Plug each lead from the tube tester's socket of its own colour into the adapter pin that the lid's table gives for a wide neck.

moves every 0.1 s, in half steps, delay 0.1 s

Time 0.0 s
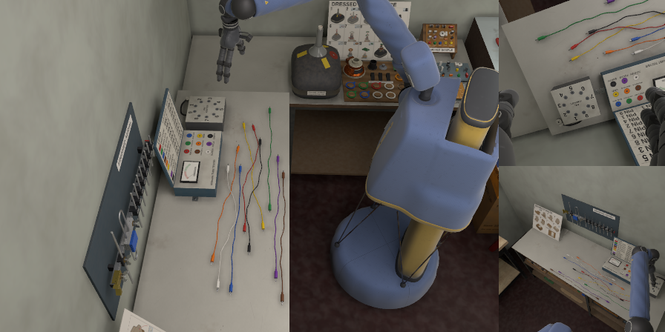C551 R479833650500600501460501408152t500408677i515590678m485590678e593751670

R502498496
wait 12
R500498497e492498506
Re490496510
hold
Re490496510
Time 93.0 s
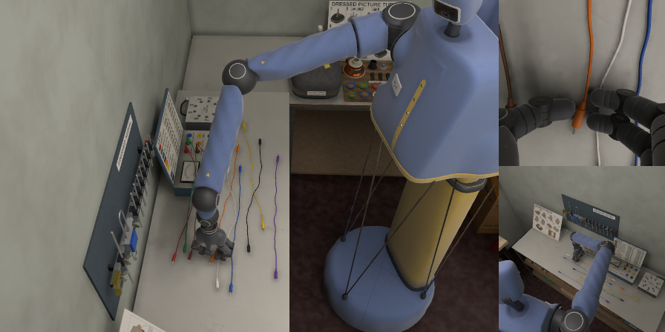C551 R462926486500600500599500485017t500479658i515520660m485518660e490787578

Rm500501500
hold
R504490499
R504482499
R502474499
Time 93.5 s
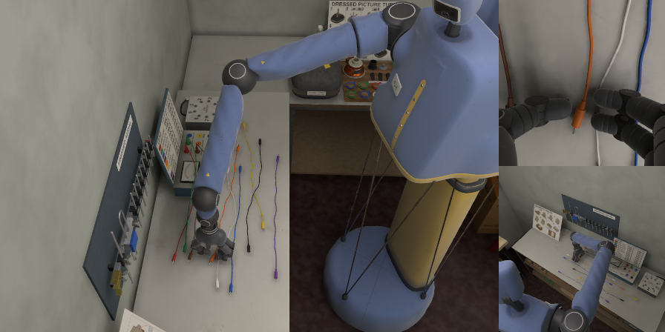C551 R462926486500600500599500485022t500477658i515522660m485522660e490787578

R502474499
R503482500
R503492500
hold
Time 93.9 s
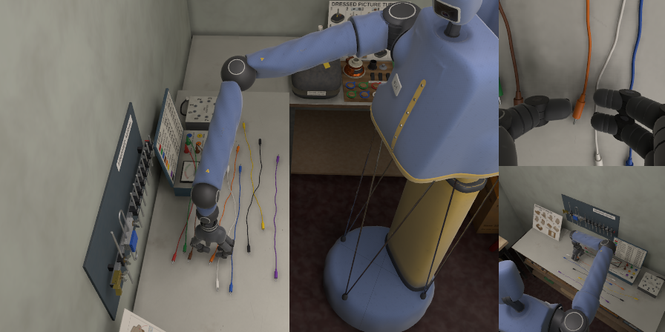C551 R462921486500600500599500485022t500477658i515522660m485522660e489784579

hold
R502498499500506500500
R503498498500512500500
R504500499502520499500
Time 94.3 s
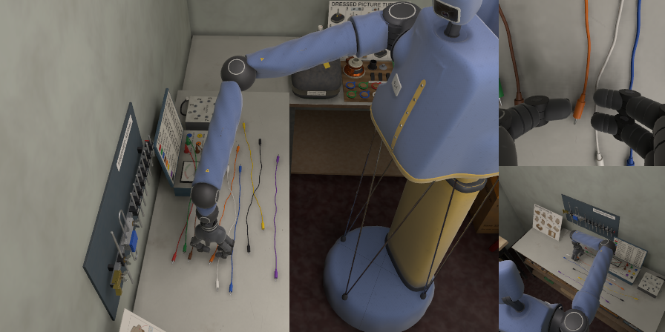C551 R462921486500600500598500482022t500477658i515522660m485522660e489784579

R504504499503526500500
R503508498501524502500
R503512498500520500500
R502512499500512500500
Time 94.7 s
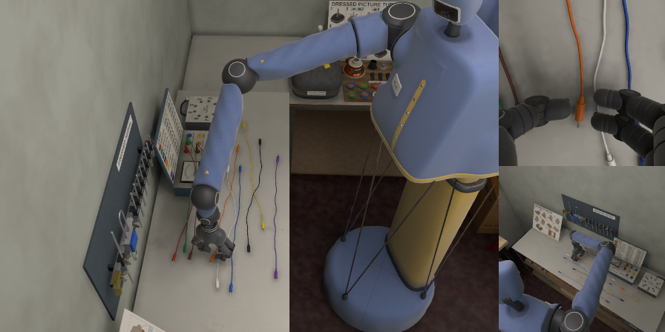C551 R462923486500600501594500466022t500477658i515522660m485522660e490787579

R503514500
hold
hold
hold
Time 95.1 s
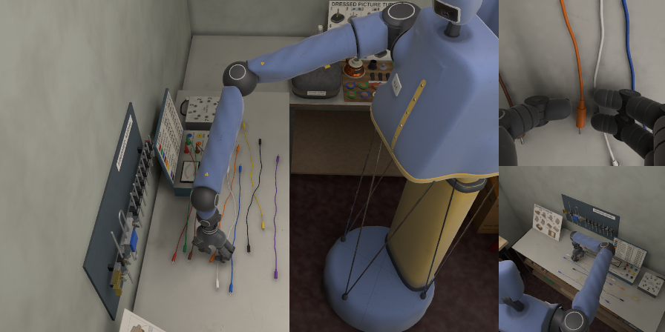C551 R462926486500600501593500463022t500477658i515522660m485522660e491790579

hold
R503498498
R503500498
R503502498
R503504498
R503504498e503502490
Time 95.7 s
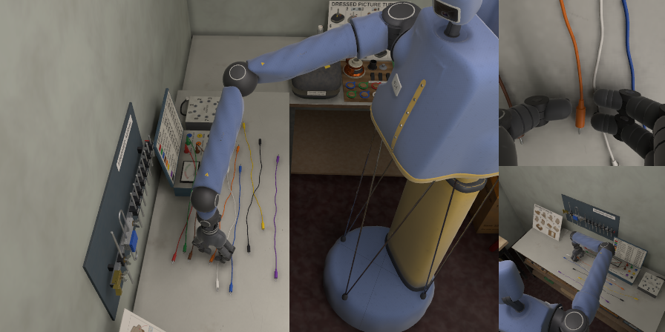C551 R462926486500600501593500463022t500477658i515522660m485522660e491790578

R502504499
R502502499
R504504499
R504506499
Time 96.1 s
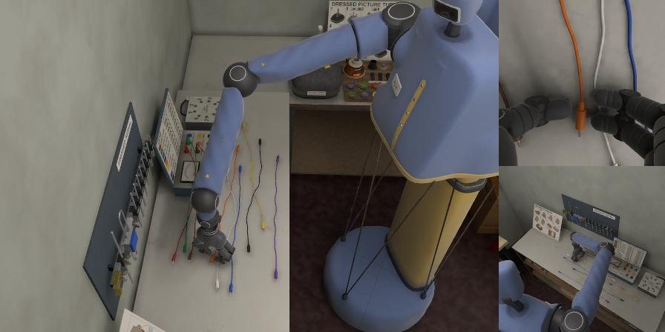C551 R462927486500600501593500463022t500477658i515522660m485522660e491790578

R502508499
R502496499
hold
Rm500501501
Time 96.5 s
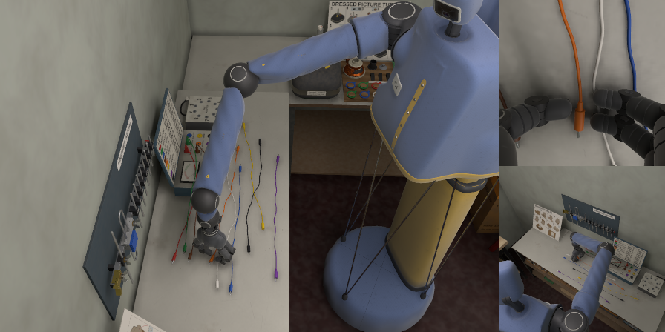C551 R462927486501600500593500463022t500477658i515521659m485521659e491790578

hold
hold
hold
R503502500i500500501
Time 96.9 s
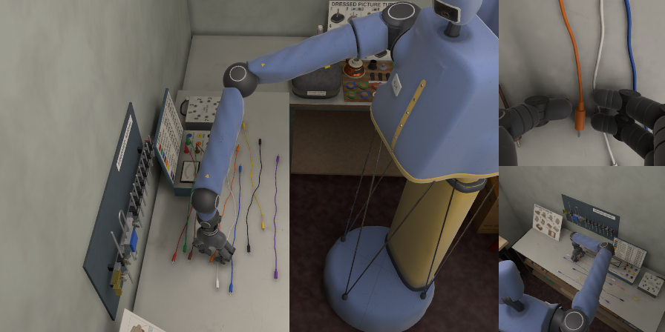C551 R462927486500600501593500463022t500477658i515522660m485521660e491790578

R503504500t500504500i500496500m500496500
Rt500505500
Ri500496500m500496500
Rt500503500i500496501m500496501
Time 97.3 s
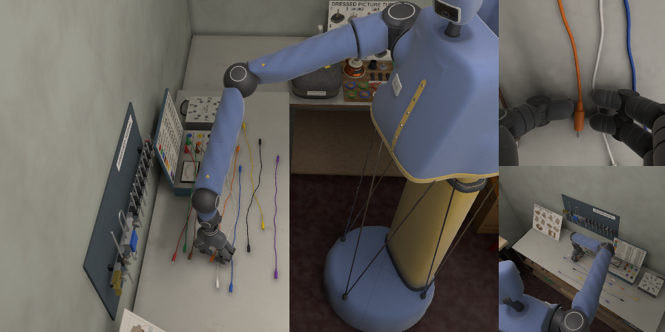C551 R462928486501600500593500463017t500480658i515519659m485519659e491791578

R500502500t500503500i500496501m500496501
Rt500503500i500496501m500496501
Rt500503500i500496501m500496501
Rt500504500i500496501m500496501
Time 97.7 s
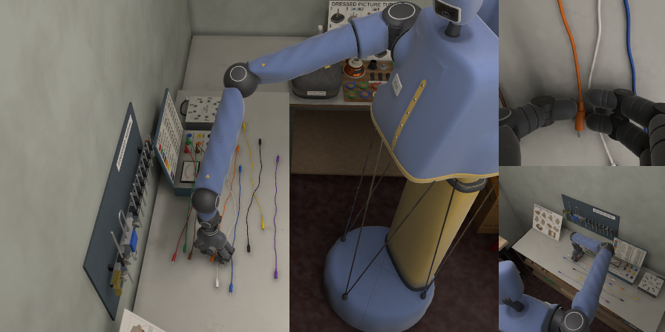C551 R462928486501600500593500463009t500484659i515516659m485515660e491791577

Ri500496501m500496501
Rt500498500i500495500m500501500
Ri500495500m500501500
Rt500503498i500498499m500498499
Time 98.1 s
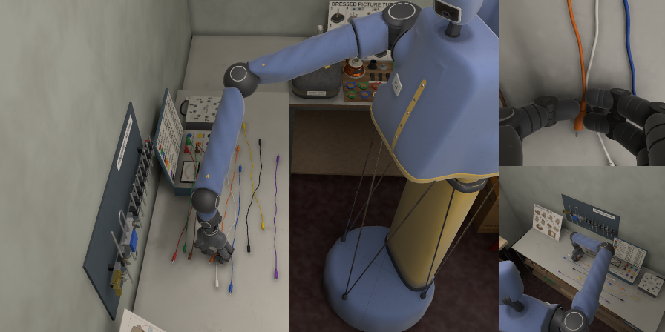C551 R462927485501600500593500463004t500486659i515512660m485513660e491791578

hold
Rm500497500
hold
R501496502
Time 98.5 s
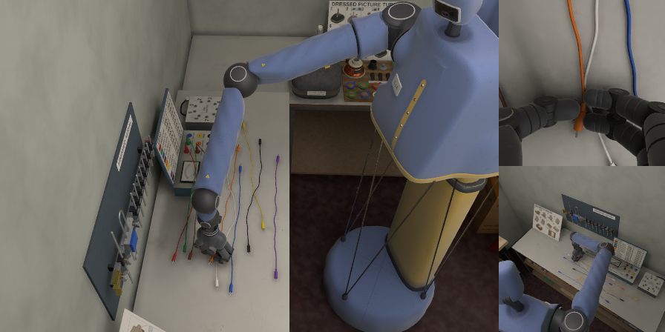C551 R462928486501600500593500463003t500486658i515511659m485512659e491791577

R501490502
R502482499
R503476498t500504498i500498499
R503470500m500496498
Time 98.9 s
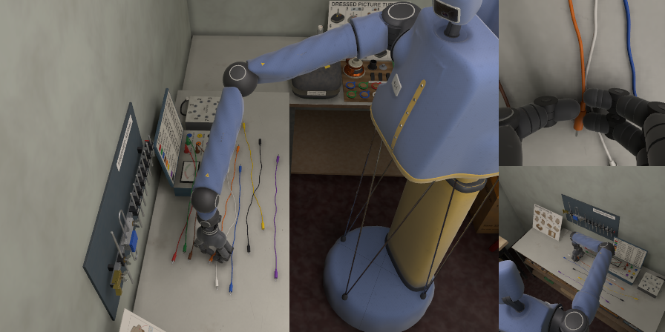C551 R462926486500600500593500463003t500486658i515511659m485512660e491790578

R503472500t500505498
R502480499i500497499m500495498
Rt500505497
Rt500506496i500496498m500494497
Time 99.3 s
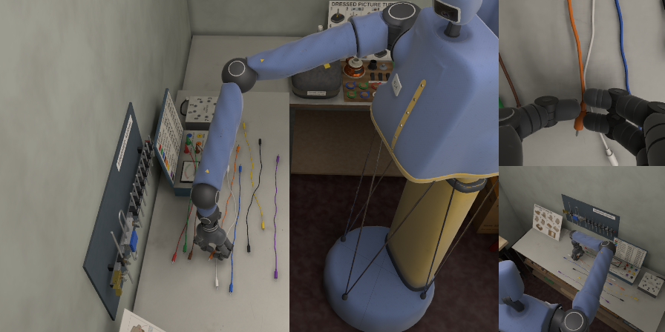C551 R462921486500600500593500463002t500487659i515510659m485512660e490787579

Rt500507496
R502494499i500496498m500493497
R503476500i500496498
R503454500498504501500t500508496i500495498
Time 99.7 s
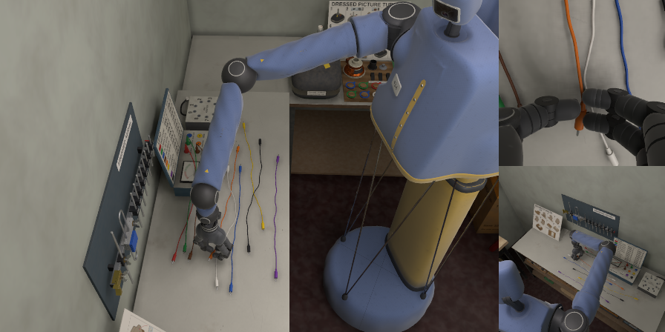C551 R462921486500600501593500463001t500487659i515509659m485512660e490787579

R502434499490518500500t500509495m500492496
R503422500480532499500m500491496
R499412506473542497500t500510494i500495497e486484608
R496408505468548496500i500494497m500490496
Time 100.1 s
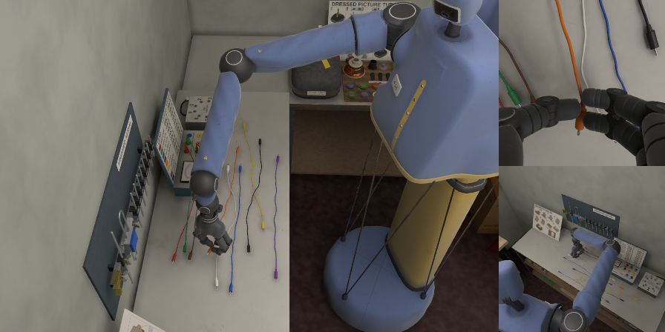C551 R462909486499600493588497452000t500488659i515508659m485512660e487782590

R495412503465550493500t500511493m500489495
R494418502466550490500i500494497
R494422502466550487500
R496426501466550487500t500512492i500493496m500488494e516526602
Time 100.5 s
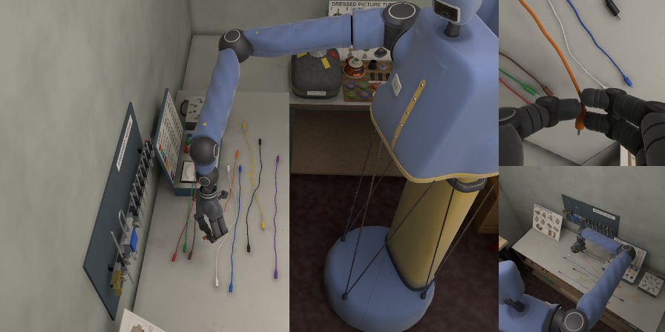C551 R461890486497596471565480427000t500488659i515507659m485512661e486782615

R495430503465550485500e520530601
R495432503464550484500t500513492i500493496m500487494e525538597
R495436503463548482500e528544588
R496436501462546481500t500514491i500492496m500487493e532546583
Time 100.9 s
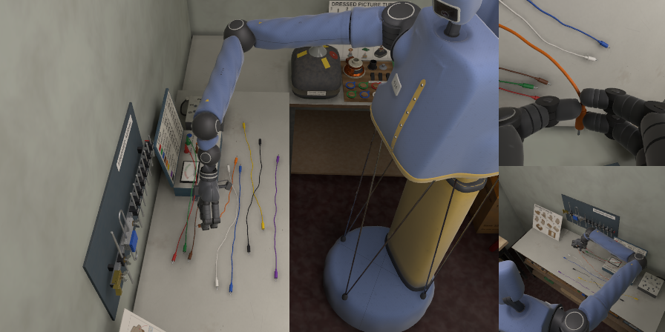C551 R459875487491586450532455417000t500488659i515507659m485512661e490787635

R496436501462544478500e534548579
R496438501461544476500t500515490i500491495m500485493e537552572
R496436501460544475500e537550567
R496436501458542476500t500516489i500491494m500485492e540550563
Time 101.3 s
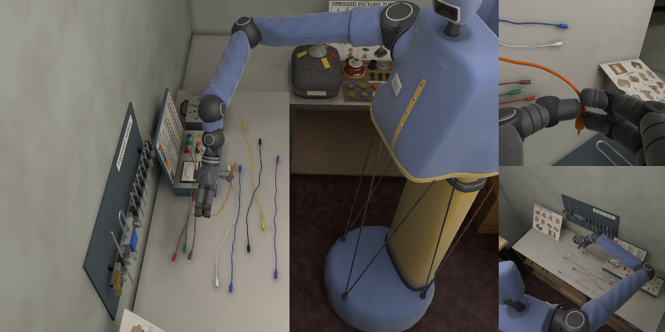C551 R457861487484572433495431427000t500488659i515506659m485512661e497796651

R497436500457540474500
R497436500458538471500t500517488i500490494m500484491
R494436499458536471500
R496434498456534472500t500518487i500489493m500483490
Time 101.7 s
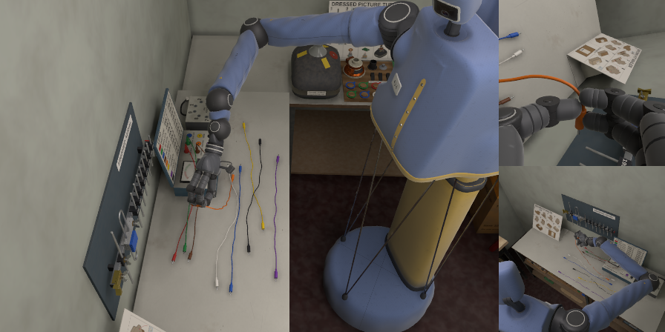C551 R455847487474555420462418456000t500488659i515506659m485512661e504805662

R496430498455532471500e536550531
R496426498454530469500e535548525
R498422497452528470500t500520486i500488492m500482490e533550516
R498420497452526470500e531550510
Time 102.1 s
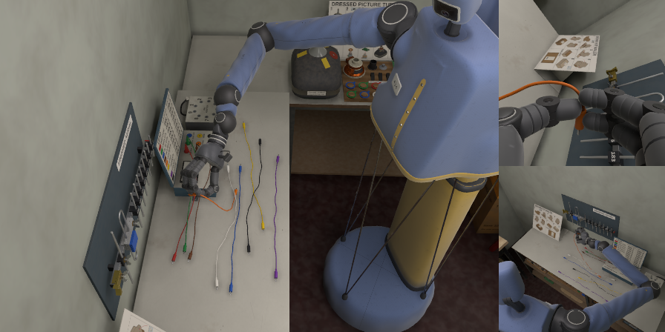C551 R453832487464535414438422494000t500488659i515506659m485512661e511815667

R498416497456520472500
R498414497462516478500t500521485i500487492m500481489
R498418497476510487500
R499424496e488480496
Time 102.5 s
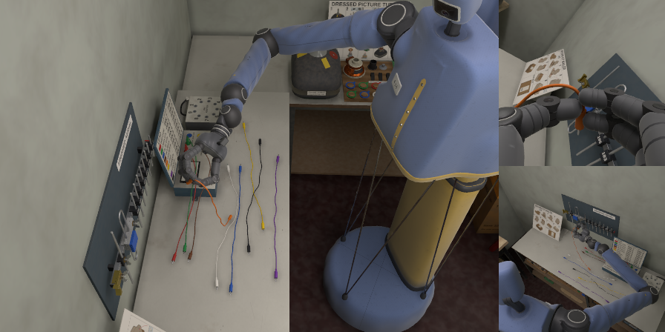C551 R452814487455516412425440527000t500489660i515506659m485512661e515822668

R501440494
R502458496
R503480498
R502490499
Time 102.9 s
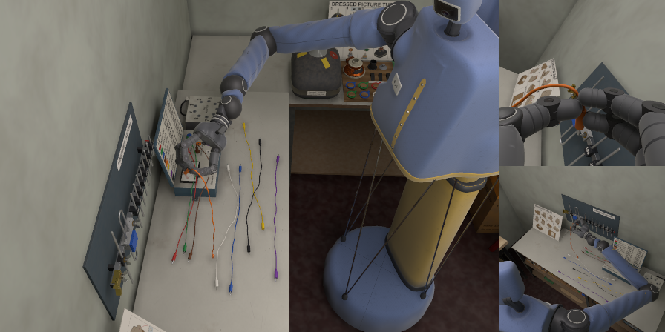C551 R451801487454514412424442531000t500489660i515505659m485512661e513818667

hold
hold
hold
hold
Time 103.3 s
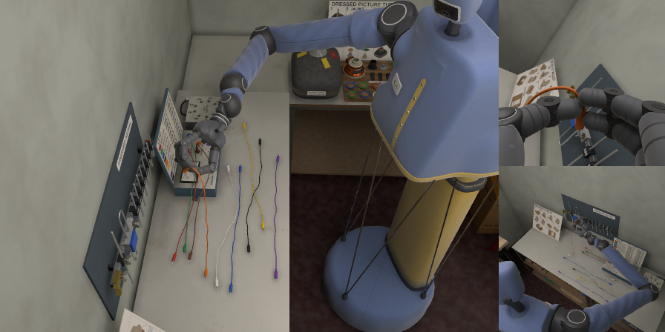C551 R451800487454514412424442531000t500489660i515506659m485512661e512818667

R505498497
hold
R505498497
hold
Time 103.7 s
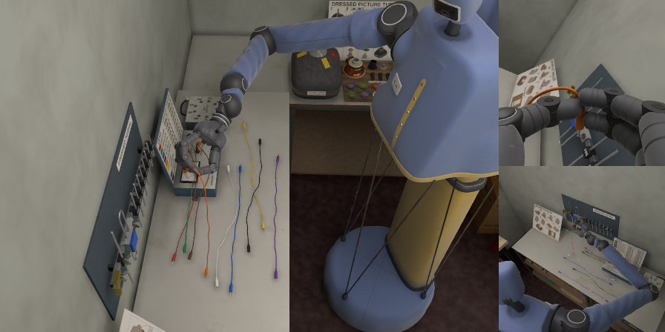C551 R451800487454514412424442531000t500489660i515506659m485512661e512818667

hold
hold
Rt500521484i500487491m500480489
hold
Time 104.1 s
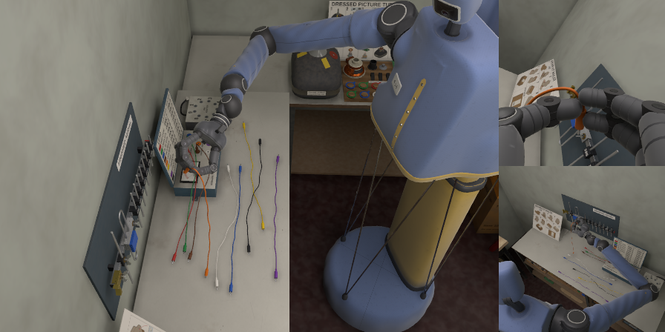C551 R451800487454514412424442531000t500489660i515506659m485512661e512818667

hold
R503486498
R503472498
R500458497502502499500
